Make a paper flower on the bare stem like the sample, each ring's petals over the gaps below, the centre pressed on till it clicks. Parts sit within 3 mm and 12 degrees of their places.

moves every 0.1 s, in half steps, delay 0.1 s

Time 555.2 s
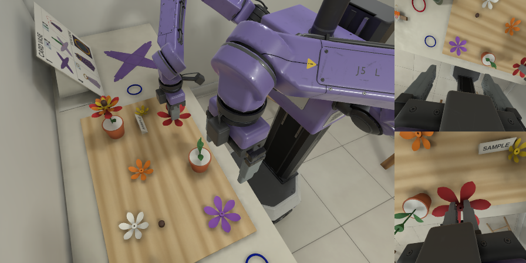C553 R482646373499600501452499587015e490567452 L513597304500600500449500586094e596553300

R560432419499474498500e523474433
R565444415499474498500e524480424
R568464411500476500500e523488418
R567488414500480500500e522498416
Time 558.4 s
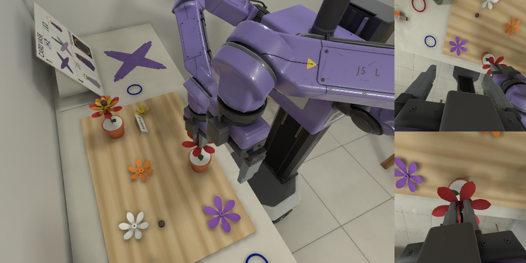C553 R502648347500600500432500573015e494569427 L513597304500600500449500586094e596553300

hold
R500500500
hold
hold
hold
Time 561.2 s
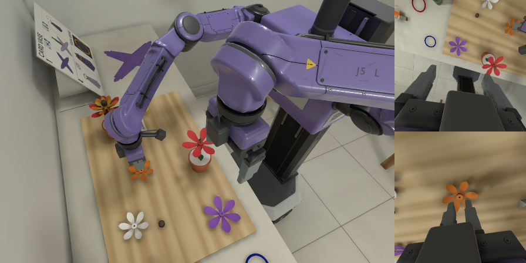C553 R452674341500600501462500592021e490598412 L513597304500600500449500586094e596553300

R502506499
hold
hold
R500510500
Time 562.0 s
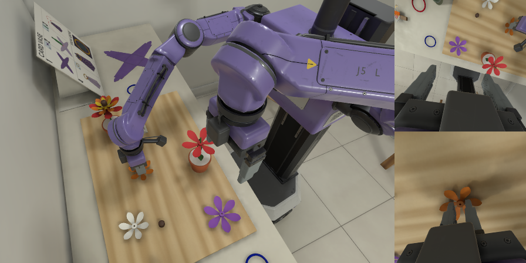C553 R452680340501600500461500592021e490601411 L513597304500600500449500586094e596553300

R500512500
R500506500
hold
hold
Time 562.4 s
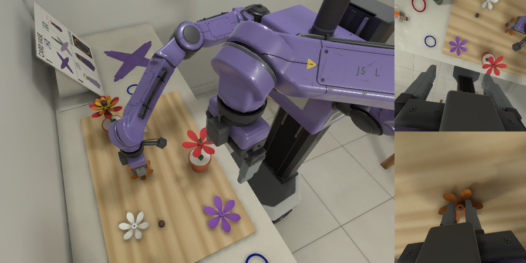C553 R452682340500600500461500592021e490602411 L513597304500600500449500586094e596553300

R500500500500500500497
hold
R500500500500500500497
hold
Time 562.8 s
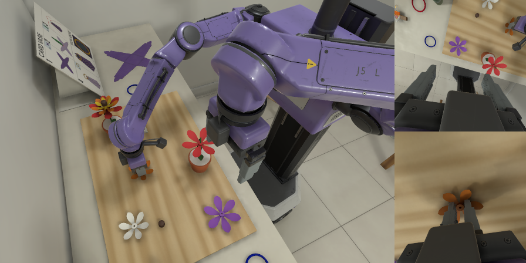C553 R451682340500600500461500592015e490602411 L513597304500600500449500586094e596553300

R502500499500500500497
hold
R500494500
R501468502
R503436501500502500500
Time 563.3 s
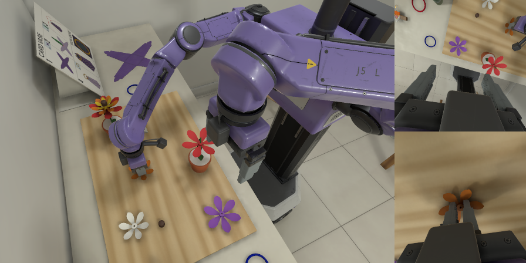C553 R452681340501600500461500592015e490601411 L513597304500600500449500586094e596553300

R510404502500504500500e497444519
R521388504500508500500e498434525
R536382506500508500500e500426530
R551386506502508499500
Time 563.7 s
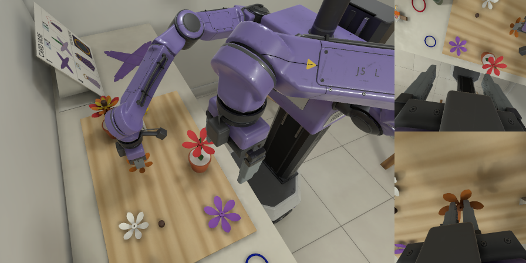C553 R454664341500600500464500593015e490589416 L513597304500600500449500586094e596553300

R567394508502508499500
R581404510502510499500
R593418514499510498500e520424535
R602430514499508498500e522432536
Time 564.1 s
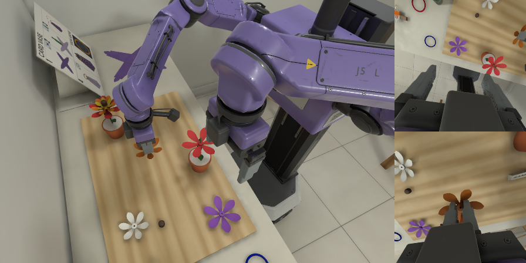C553 R466645342500600500469500595015e493574422 L513597304500600500449500586094e596553300

R611442515501508497500e525438533
R616454515502508499500e531442526
R618468516502508499500e531448521
R614486516502508499500e531458515
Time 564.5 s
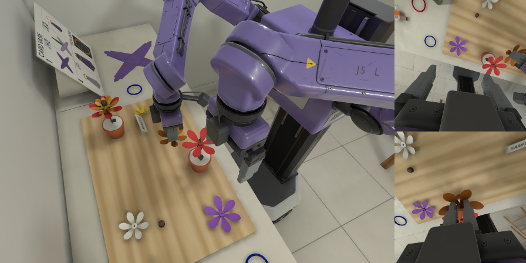C553 R486635345500600500474500597015e498563427 L513597304500600500449500586094e596553300

R588508512
R556526508
R526526504
R509516500499500498500
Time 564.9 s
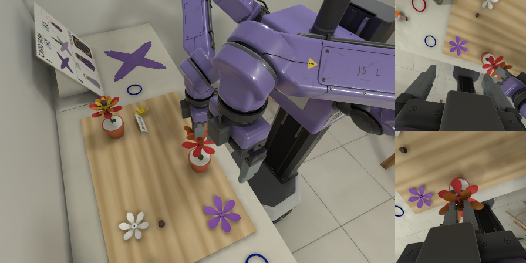C553 R500635347499600500477500597015e501560428 L513597304500600500449500586094e596553300

R502504499
hold
hold
R502502499
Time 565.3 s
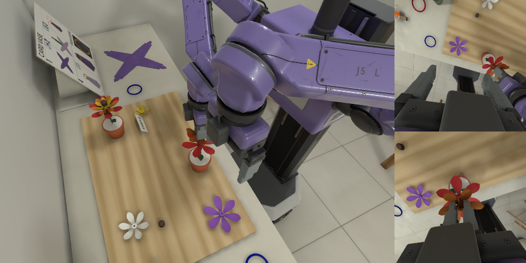C553 R502637347500600500477500597015e501560428 L513597304500600500449500586094e596553300

R502504499500502500500
R502508499
R500508500
R500510500
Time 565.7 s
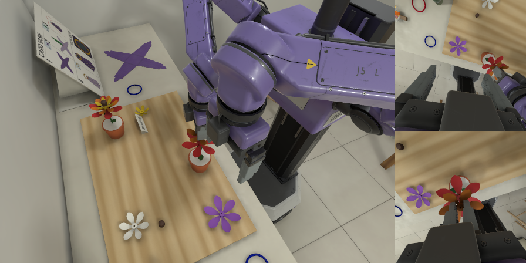C553 R502638347500600500478500598015e501560428 L513597304500600500449500586094e596553300

R500510500
R500510500
R500510500
R500510500
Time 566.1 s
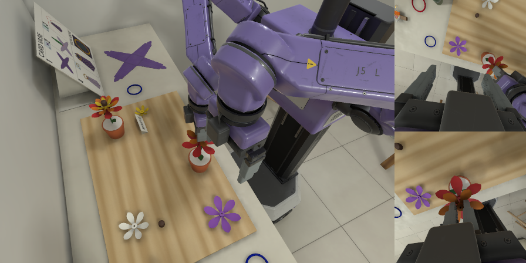C553 R502640347500600500478500598015e501560427 L513597304500600500449500586094e596553300

R500512500
R500512500
R500512500
R500512500
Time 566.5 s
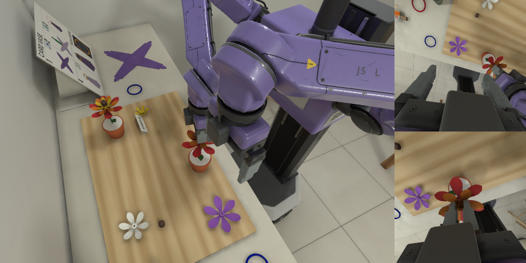C553 R502642347500600500478500598015e500561426 L513597304500600500449500586094e596553300

R501514502
R501514502
R500512500e493510499
R500510500
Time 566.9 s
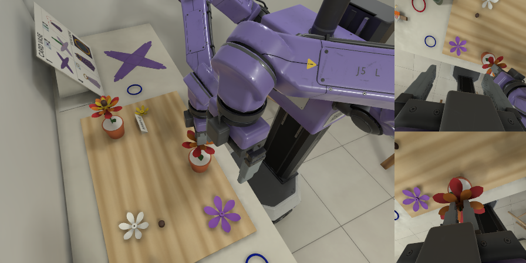C553 R502645347500600500478500598015e500562426 L513597304500600500449500586094e596553300

R500508500
hold
hold
hold
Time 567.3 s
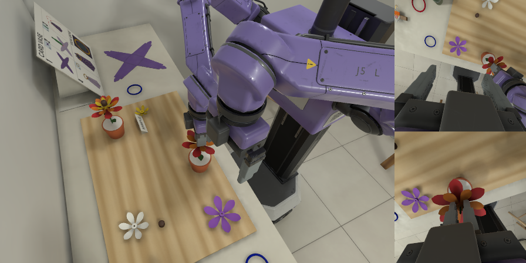C553 R502646347500600500478500598015e499563426 L513597304500600500449500586094e596553300

R500500500500500500505
hold
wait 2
R500486500
R500458500
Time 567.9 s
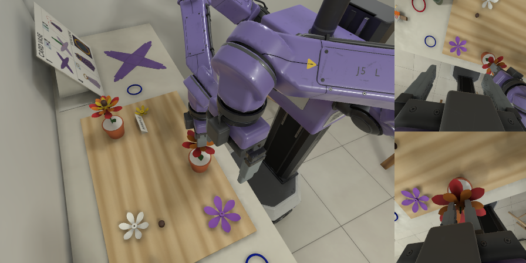C553 R502646347500600500478500598020e499563426 L513597304500600500449500586094e596553300

R487444515499504503500
R463454540499510507500e501474548
R439480566499520513500e496478565
R424504581497526519500e496480570
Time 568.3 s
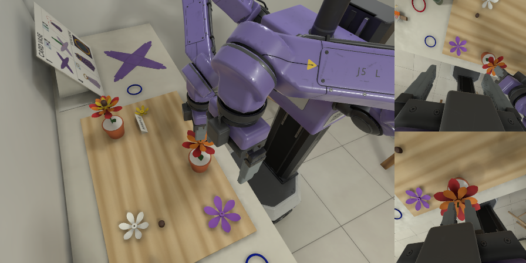C553 R498638351497600499482500598020e500558434 L513597304500600500449500586094e597553300

R418522586499532522500e503482566
R416530587500534524500e504484559
R419536588502534523500e506488548
R418542586502534523500e505490537
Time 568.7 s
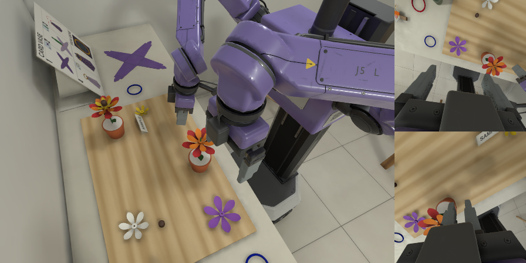C553 R483642367484599500502500600020e500555445 L513597304500600500449500586094e596553300

R420548586504534524500e507492525
R421550585504534524500e504496514
R423552584506534524500e503498501
R425556583508532523500e500500489
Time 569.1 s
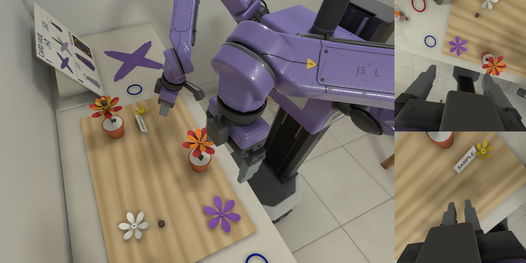C553 R468650382470595507523500597020e501555449 L513597304500600500449500586094e596553300

R426560580510532524500e496506476
R428564580510534524500e489512465
R428568575510532522500e482522460
R432572569508528518500e477530458
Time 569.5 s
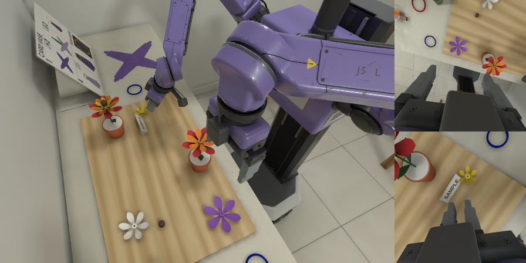C553 R454662397460589520543500590020e499557444 L513597304500600500449500586094e596553300

R442568558508518514500e474536466
R457560541503510507500
R471542524
R487522510
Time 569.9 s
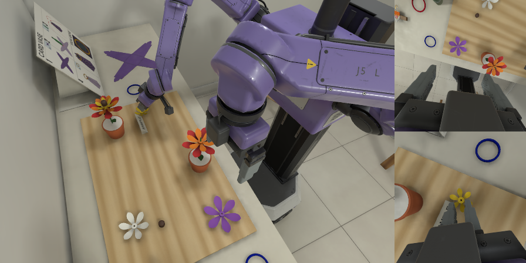C553 R445674407456586528553500585020e494563440 L513597304500600500449500586094e597553300

hold
hold
hold
R499500498
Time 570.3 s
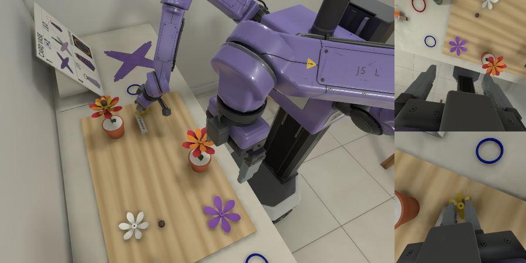C553 R444675408456585527553500585020e494563439 L513597304500600500449500586094e596553300

R496506500
R493516503503500501500
R490522507
R488522507
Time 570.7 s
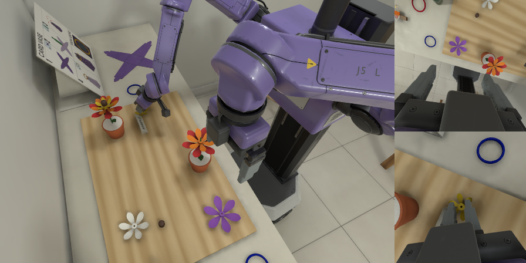C553 R442678409456585528553500585020e493565438 L513597304500600500449500586094e596553300

R489518505
R493512503
R497508503
hold
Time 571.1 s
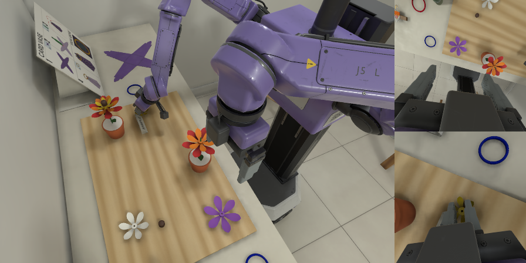C553 R441680409455585528553500585020e492567437 L513597304500600500449500586094e596553300

R500502500500500500497
hold
R500502500500500500497
R498500501500500500497
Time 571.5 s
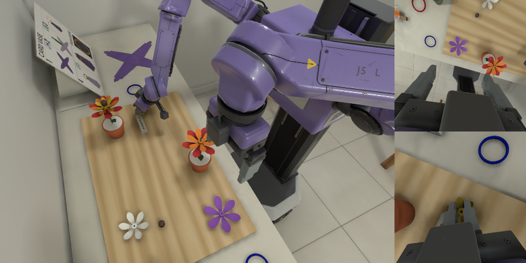C553 R441681409455585528553500585016e492567437 L513597304500600500449500586094e596553300

hold
R498500501500500500497
R502496499
R515474489500498500500e508484509
R532450477500494500500e523466514
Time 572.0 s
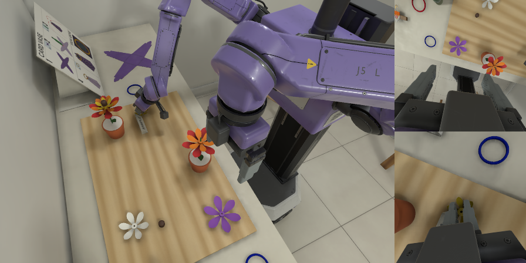C553 R441679409455585528553500585016e492566438 L513597304500600500449500586094e596553300

R548428459500486500500e536452517
R560418447500476500500e544446516
R566416436500470500500e545448513
R568420431500468500500e545452509
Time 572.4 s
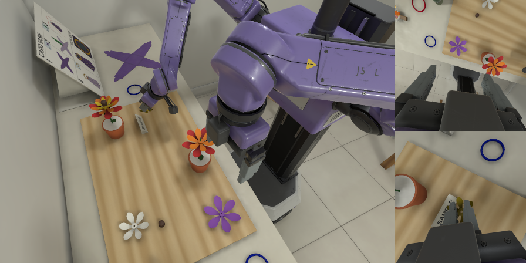C553 R451665400452585522541500591015e500557441 L513597304500600500449500586094e596553300

R568426426500468500500e542462506
R571430423501468497500e538468503
R572434420501470497500e536474497
R573436418500470500500e533476494
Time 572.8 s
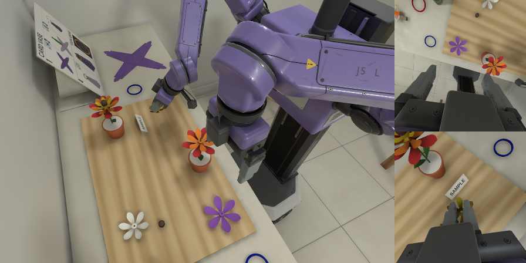C553 R464652386449585512522500597015e507550441 L513597304500600500449500586094e596553300

R575440417500468500500e531480491
R577442416500468500500e527484488
R576446414499468498500e525488482
R576448414499468498500e522492480
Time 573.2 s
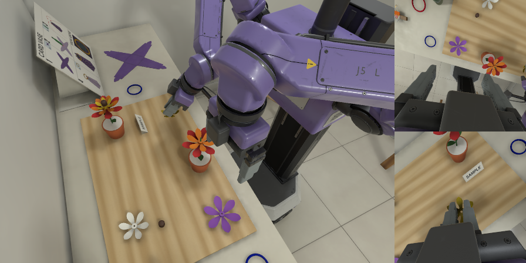C553 R477642373447585503505499600015e512547440 L513597304500600500449500586094e596553300

R577452412499468498500e519494474
R579456411500468500500e518498466
R579470411500474500500e519502454
R573486418500480500500e521506447
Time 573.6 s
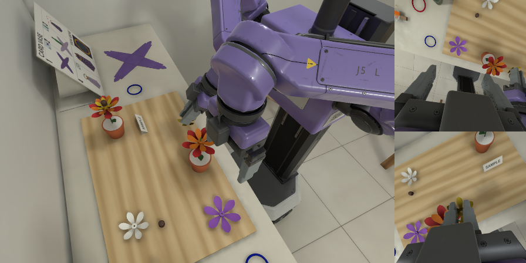C553 R493633354448585491483499598015e517546433 L513597304500600500449500586094e596553300

R550512441499488498500
R526530465
R507528486
hold
